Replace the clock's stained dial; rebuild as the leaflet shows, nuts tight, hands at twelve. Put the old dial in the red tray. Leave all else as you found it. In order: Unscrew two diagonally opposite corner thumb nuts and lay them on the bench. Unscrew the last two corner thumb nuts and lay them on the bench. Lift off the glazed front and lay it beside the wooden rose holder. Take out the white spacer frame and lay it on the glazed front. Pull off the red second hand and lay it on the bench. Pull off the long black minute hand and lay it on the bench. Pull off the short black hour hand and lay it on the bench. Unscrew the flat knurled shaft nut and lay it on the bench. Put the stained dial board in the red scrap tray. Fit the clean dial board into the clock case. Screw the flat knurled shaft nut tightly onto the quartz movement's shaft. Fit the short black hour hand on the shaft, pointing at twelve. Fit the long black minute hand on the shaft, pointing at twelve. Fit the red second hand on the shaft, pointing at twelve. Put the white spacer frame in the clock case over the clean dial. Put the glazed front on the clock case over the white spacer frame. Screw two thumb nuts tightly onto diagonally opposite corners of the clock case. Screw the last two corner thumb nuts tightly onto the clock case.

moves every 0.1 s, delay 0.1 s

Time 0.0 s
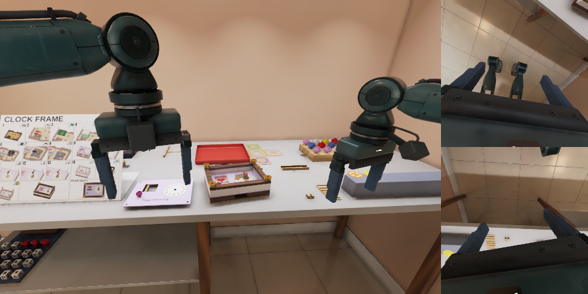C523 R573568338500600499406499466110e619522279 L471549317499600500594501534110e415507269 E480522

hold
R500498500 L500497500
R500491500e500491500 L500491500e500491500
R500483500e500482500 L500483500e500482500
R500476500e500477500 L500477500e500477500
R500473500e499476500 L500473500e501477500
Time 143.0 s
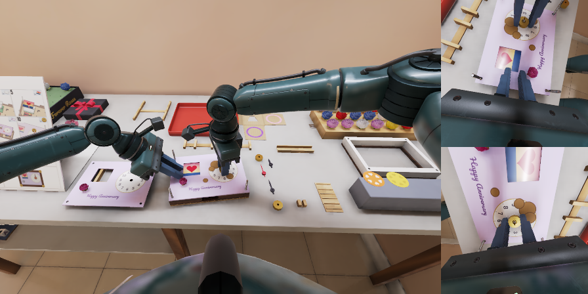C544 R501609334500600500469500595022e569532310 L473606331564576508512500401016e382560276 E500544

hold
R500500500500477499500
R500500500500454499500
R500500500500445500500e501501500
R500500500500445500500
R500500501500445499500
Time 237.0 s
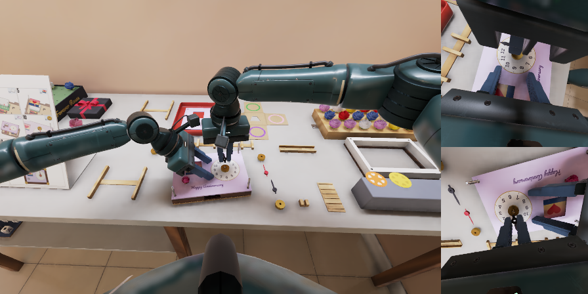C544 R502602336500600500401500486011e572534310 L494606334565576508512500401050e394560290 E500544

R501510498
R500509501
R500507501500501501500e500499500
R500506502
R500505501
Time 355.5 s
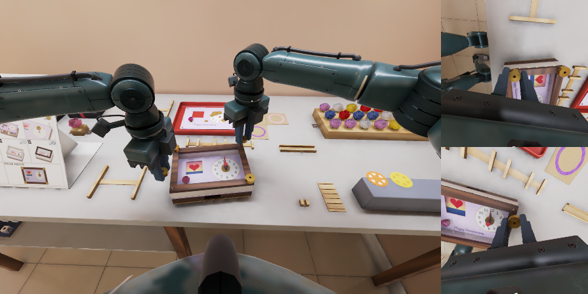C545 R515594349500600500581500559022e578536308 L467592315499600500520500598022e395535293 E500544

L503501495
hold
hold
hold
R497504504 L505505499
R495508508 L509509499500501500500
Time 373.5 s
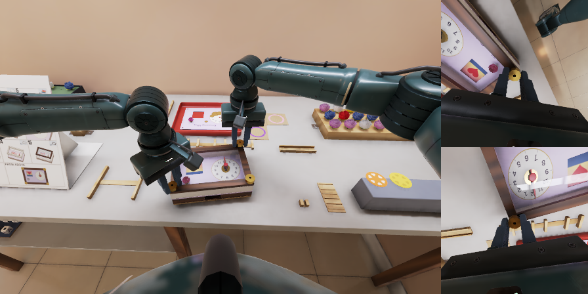C545 R513600352500600499401500515022e575538309 L471599313500600500416500446022e398539295 E500544

R500500500501556500500 L500500500501556500500
R500500500501556500500e500498500 L500500500501556500500
R500500500501556500500 L500500500501556500500
R500500500501556500500e501496499 L500500501501556500500
R500500500501553500500 L500500500500553500500e500499500
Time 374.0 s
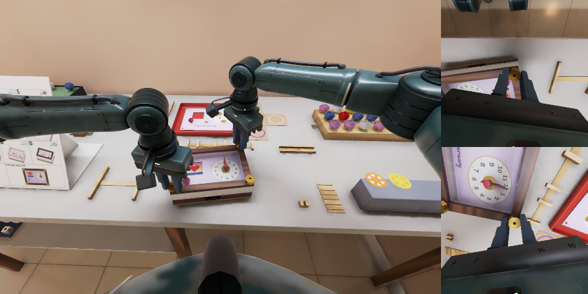C545 R513601352500600499453501588022e575539309 L471599313500600500406500535022e398540295 E500544

R500500500501541500500 L500500500500541500500
R500500500501526500510 L500500500501526500510
R500500500501513500508 L500500500501512500508
L500500500500504500500
hold
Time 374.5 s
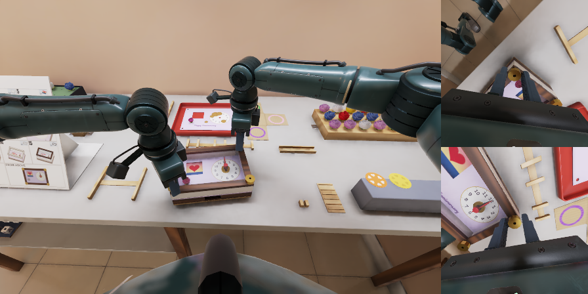C545 R513601352500600500515500599030e575537309 L471599313500600500446500584032e398539295 E500544

hold
hold
R500500500500477500500 L500500500500477500500
R500500500500454500500 L500500501500454500500e500498500
R500500500499445500500 L500500500500445500500
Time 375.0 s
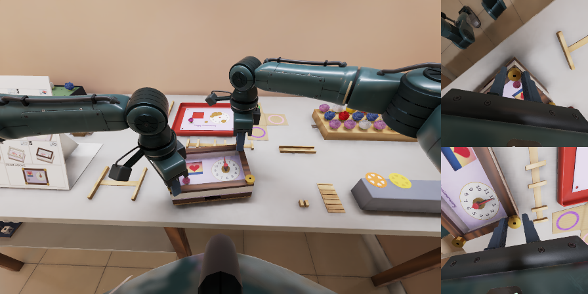C545 R513601352500600500493500600030e575537309 L471599313500600500429500570030e398539295 E500544

R501500500499444499500e499499500 L500499500500444500500
R500500500500444499500 L500500500500444500500
R500500500500444500500 L500500500500444500500e499500500
R500500500499444500500 L500500500500444499500
R500500500500445500500 L500500500500444499500e499498499
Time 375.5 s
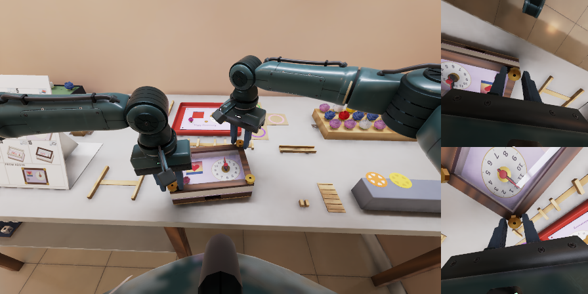C545 R513601352500600500411500546030e575538309 L471599313500600500403500475030e398539295 E500544

R500501500500444500500 L500501500499444500500
R500500500500444500500e500499500 L500500500499444500500
R500500500500444499500 L500500500500445500500
R500500500500444499500 L500500500500445500500
R500500500500444500500 L500500500500444500500e502498501
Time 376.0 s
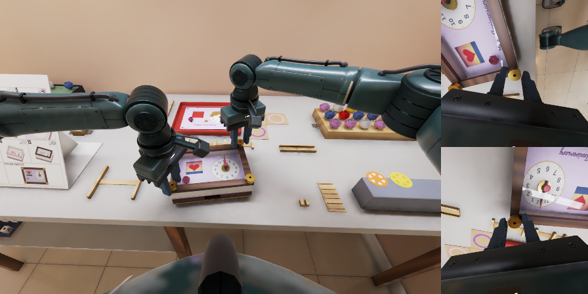C545 R513600352500600500415500447030e575538309 L471598313500600500471500404030e398538295 E500544

R500500500500445500500 L500500500500444500500
R500500500500444499500 L500500500500444499500
R500501500500444499500 L500501500499444499500
R500500500500444500500e499499500 L500500500499444500500e501497500
R500500500500445500500 L500499500500444500500
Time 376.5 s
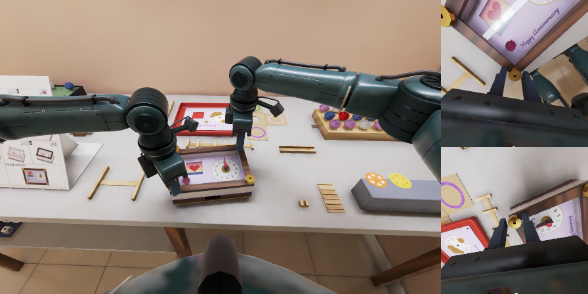C545 R513601352500600500502500400030e575540309 L471599313500600500568500427030e398540295 E500544

R500499500500445499500 L500499500500444500500
R500499500500444499500 L500500500500444500500
R500500500500444500500e499499501 L500501500500444500500e500498500
R501501500500444500500 L500500500500445499500
R500500500500444499500 L500500500500445499500
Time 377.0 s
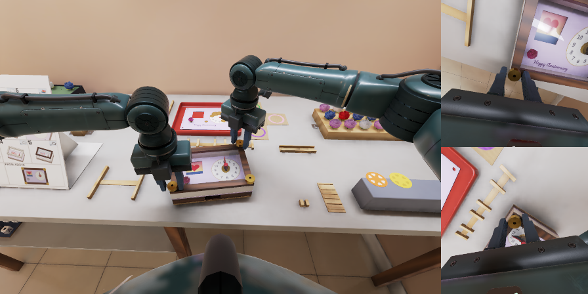C545 R513600352500600500586500450030e575540309 L471599313500600500598500520030e398538296 E500544

R500500500500444499500 L500500500500444500500
R500500500499444500500e499499501 L500500500500444500500e500498500
R500500500499447500500 L500500500500446500500
R499500500500459500500 L500500500500459500500
R500500500500474500500 L500500500500474499500
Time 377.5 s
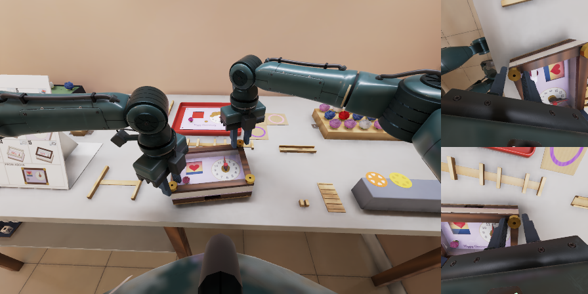C545 R513600352500600500587500550030e575540309 L471599313499600500532500595030e398538296 E500544

R501500500500488500500 L500500500500488499500
hold
hold
R500500500500500500470 L500500500500500500470
hold
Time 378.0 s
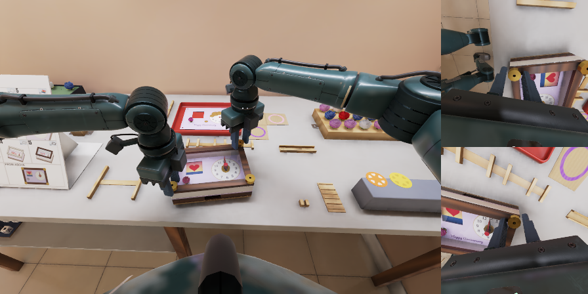C545 R513600352500600500581500559029e575540309 L471599313500600500521500598030e397539295 E500544

hold
hold
hold
hold
R500500500500523500500e501498500 L500500500500523501500
R500500500500546500500 L500500500500546501500
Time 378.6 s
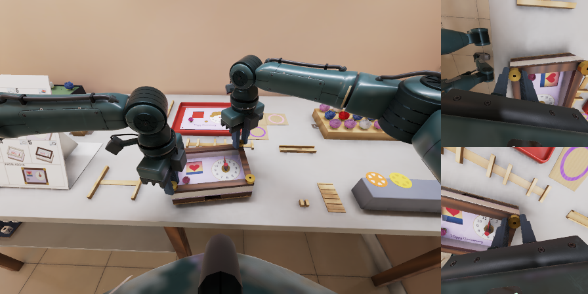C545 R513600352500600500587500548022e575540309 L471599313500600500533500594022e398539295 E500544

R500500500501555500500 L500500500500555500500
R500500500501555500500e500498500 L500500500500556500500e499502499
R500500500500556500500 L500500500500556500500e500497500
R500500501500556500500 L500500500500556500500
R500500501501556501500 L500500500501556501500
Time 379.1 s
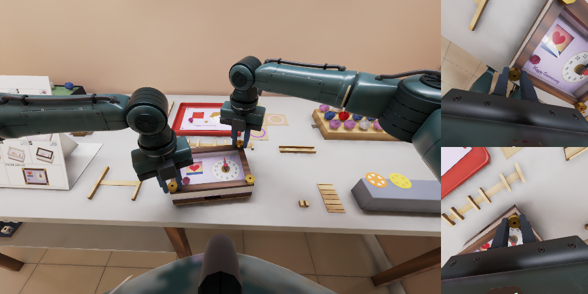C545 R513601352500600500592500460022e575540309 L471599313500600500595500531022e398539295 E500544

R500500500501556501500 L500500500501556500500
R500500500501556500500 L500500500500556500500
R500500500500556500500 L500500500500555500500
R500500500501556501500 L500500500501556500500e501497500
R500500500501556501500 L500500500501556500500
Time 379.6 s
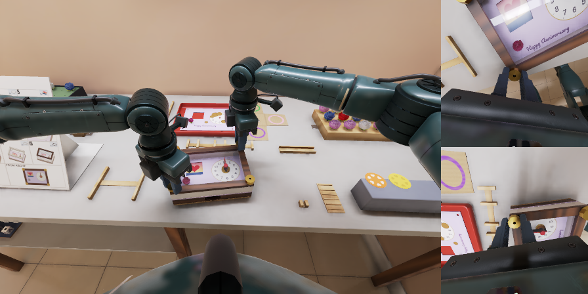C545 R513601352500600500512500401022e575542309 L471600313500600500576500434022e398540295 E500544

R500500500500556500500 L500500500501556501500
R500500500500556500500 L500500500501556501500
R500500500500556500500 L500500500501556500500
R500500500501556500500 L500500500501556500500
R500500500501555500500e501502500 L500500500501556500500e500497500
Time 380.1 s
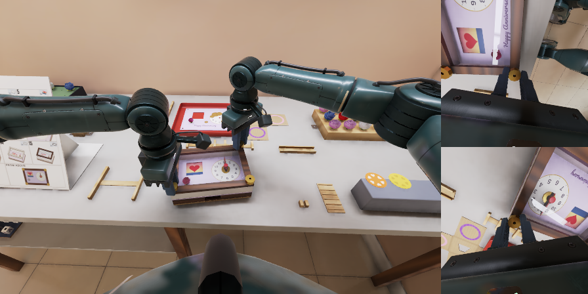C545 R513601352500600500415500447022e575543309 L471600313500600500472500404022e398540295 E500544

R500500500501555500500 L500500500501556500500
R500500500500556501500 L500500500501555500500
R500500500500556501500 L500500500501555500500
R500500500501556500500 L500500500501556500500e500498500
R500500500501556500500 L500500500501556500500
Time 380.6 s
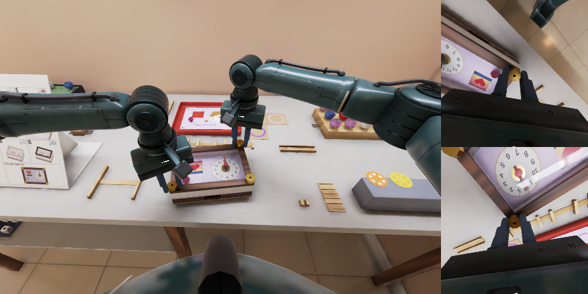C545 R513601352500600499411501545022e575544309 L471599313500600500403500474022e398539295 E500544

R499500500501556501500 L500500501501556500500
R499500500501556501500 L500500501500556500500
R499500500501556501500e499471500 L500500500500556500500e500501501
R499500500501553501500 L500500500501553500500
R499500500501541500500 L500500501501541500500
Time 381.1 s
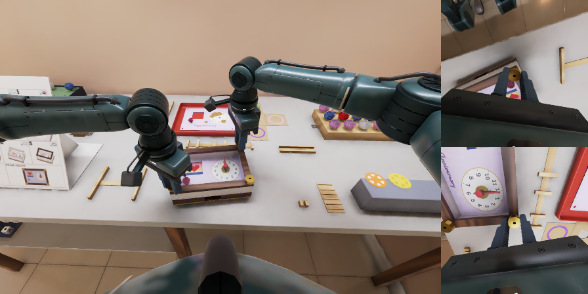C545 R513601352500600500482501598022e575541309 L471599313500600500421500561022e398539296 E500544

R500500500500526500510 L500500501500526500510
R500500500500512500508 L500500501500512500508
R500500501501504500500 L500500501500504500500
hold
R501500500
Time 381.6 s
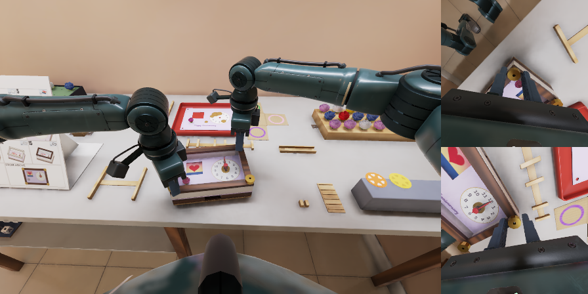C545 R513601352500600500516500599030e575538309 L471599313500600500446500584030e398540295 E500544

hold
hold
hold
R500500500500477500500e499498500 L500500500500477500500e501496501
R500500500499454500500 L500500500500454500500
R500500500499445500500 L500499500500445500500
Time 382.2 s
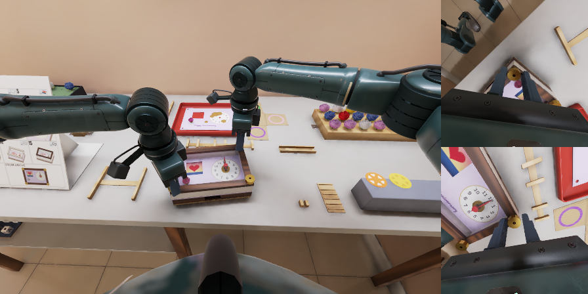C545 R513601352500600500503500600030e575537309 L471599313500600500436500577030e398539295 E500544

R500500500500445500500e500500500 L500500499500445500500
R500500500500444500500 L500500500500444500500e500498500
R500499500500444499500 L500500500500444500500
R500499500500444499500 L500500500500444500500
R500501500500444500500 L500501500500444499500
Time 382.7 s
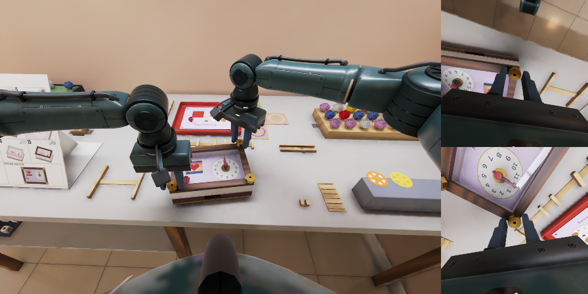C545 R513600352500600500416500555030e575537309 L471598313500600500401500485030e398538296 E500544

R500500500500444500500e501500500 L500500500500444499500e499499499
R500500500500444500500 L500500500500444500500
R500500500500445500500 L500500500499445500500
R500501500500445499500 L500500500499444500500e499500500
R500500500500444499500 L500500500500444500500
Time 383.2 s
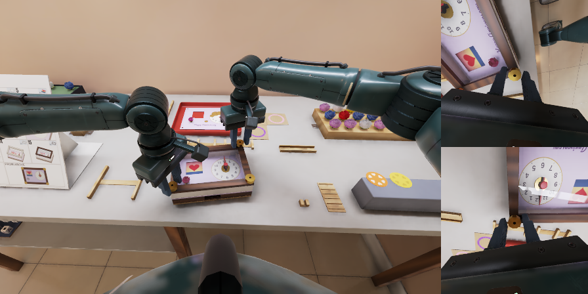C545 R513600352500600500410500456030e575539309 L471599313500600500462500408030e398539295 E500544

R499500500500444499500 L500500500500444500500
R500501500499444500500e500500500 L500500500500445500500e501499500
R500500500499444500500 L500500500500444500500
R500499500500444500500 L500500500500444499500
R500499500500444499500e500499500 L500500500500444499500e499499499
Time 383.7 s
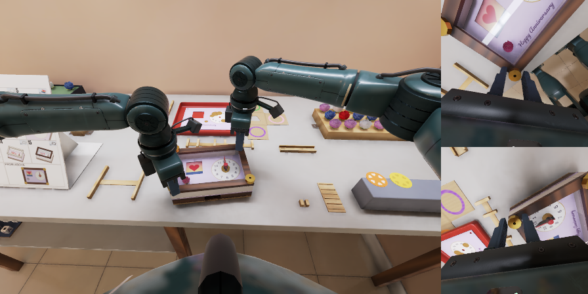C545 R513600352500600499491499400030e575539309 L471599313500600500560501420030e398539296 E500544

R500500500500444499500 L500500500500444500500
R500500500500445500500 L501500500499445500500
R500501500500445500500e501500500 L500500500499444499500e499499499
R500500500500444500500 L500500500500444499500
R500499500500444500500 L500500500500444500500
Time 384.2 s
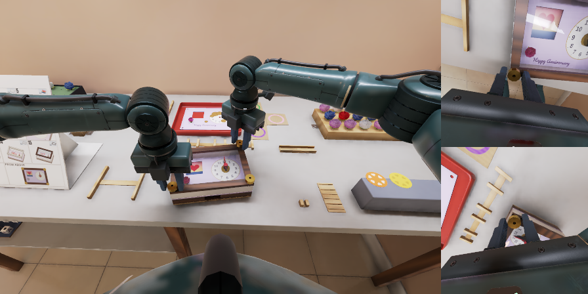C545 R513601352500600500581500441030e575540309 L471599313500600500599500510030e398539295 E500544

R500500500500444500500 L500500500500444500500
R500501500500444499500e500499500 L500500500500444500500e500498500
R500500500500447499500 L500500500500447500500
R500500500500459500500 L500500500500460500500
R501501500500474500500 L500500500500474500500
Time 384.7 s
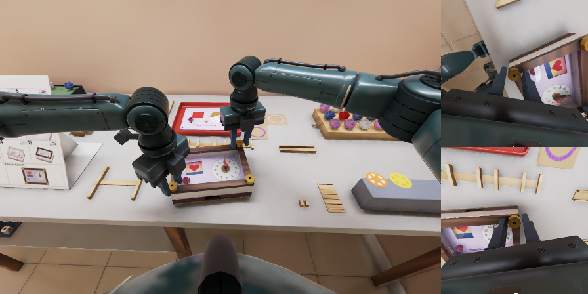C545 R513600352500600500589500545030e575540309 L471599313500600500537500593030e398539296 E500544

R500500500500488500500 L500500500500487500500
hold
hold
R500500500500500500470 L500500500500501499470
hold
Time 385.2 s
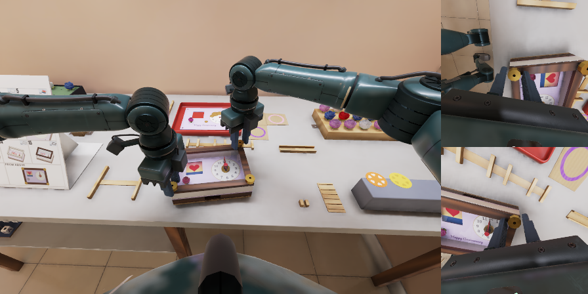C545 R513601352500600500581500559030e575541309 L471599313500600500521500598030e398539295 E500544

L500500500500500500500
hold
hold
hold
R500500500500523500500e500498501 L500500500500523500500
R500500500500546500500 L500500500500546500500
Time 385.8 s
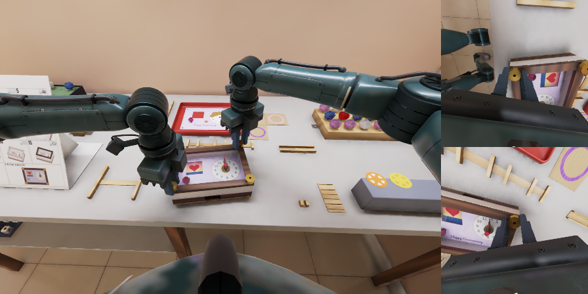C545 R513601352500600500583500556022e575540309 L471599313500600500524500597022e398539295 E500544

R500500500500556501500e500498500 L500500500500556501500e500502500
R500500500500557501500 L500500501500557501500e501499501
R500500500500557501500 L500500501500557500500
R500500500500556501500 L500500500501556500500
R500500500500556500500 L500500500501556500500e501498500
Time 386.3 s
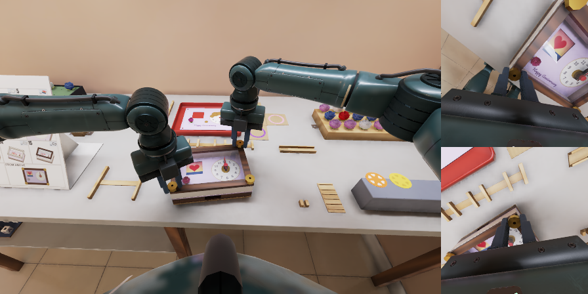C545 R513601352500600500595500468022e575540309 L471599313500600500592500539022e398539295 E500544

R500500500501557500500 L500500500500557500500
R500500500501557501500e501499500 L500500500500557501500e499500500
R500500500501556501500 L501500500501556501500
R500500500501557501500 L501500500501556500500
R500500500500557500500e501497499 L501500500501557500500e501497500
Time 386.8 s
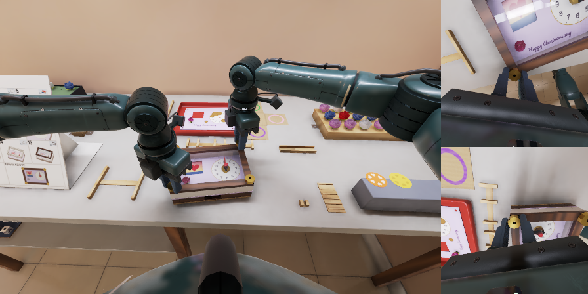C545 R513601352500600500510500401022e575540309 L471599313500600500574500433022e398539295 E500544

R500500500500556500500 L501500500501557500500
R500500500501556500500 L501500500501557500500
R500500500501557500500 L500500500501557500500
R500500500501557500500e501497499 L500500500501557500500
R500500500501557500500 L501500500501556500500e502498501
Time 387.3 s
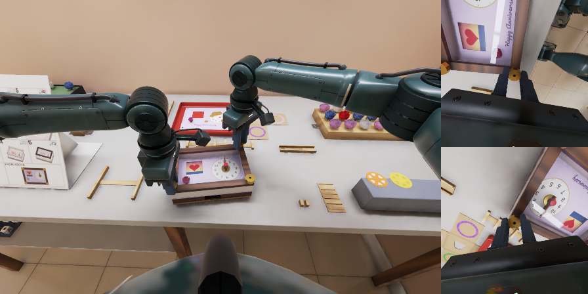C545 R513600352500600500419500441022e575539309 L471599313500600499479499402022e398539295 E500544

R500500500501556500500 L501500500501556500500
R500500500501556501500 L500500500501557500500
R500500500500555501500 L500500500501554500500
R500500500500543501500 L500500500501541500500
R499500500500528500500 L500500500501526500500
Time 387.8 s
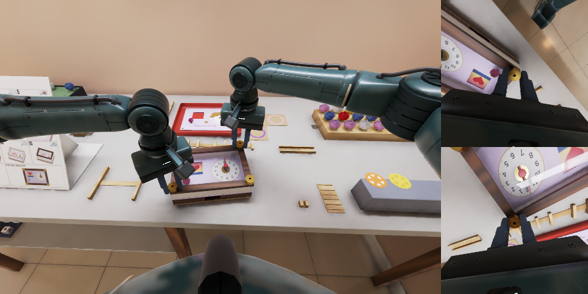C545 R513601352500600500404500527022e575539309 L471600313500600500409500458022e398540295 E500544

R499500500500514500500 L500500500500513500500
R499500500500506500500
hold
hold
L500500499500509500500
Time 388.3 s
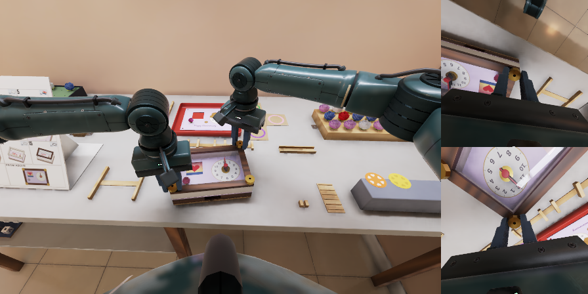C545 R513601352500600500414500551023e575539309 L471600313500600500402500482022e398540296 E500544

Re499500500 L500500499500519500500e500496500
L500500500500521500500
L500500500500518500500
L500500500500511500500
hold
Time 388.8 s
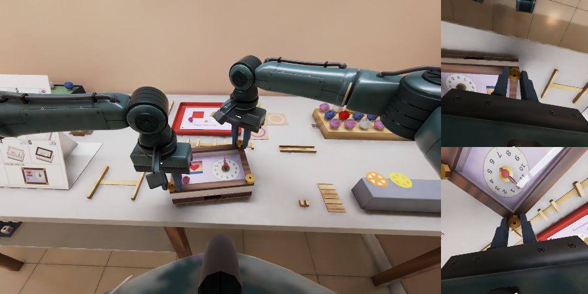C545 R513600352500600500414500551023e575538309 L471599313500600500400500509022e398538295 E500544

L500500500500501500500
hold
hold
L500500500500510500500
L500500500500519500500
L500500500500521500500
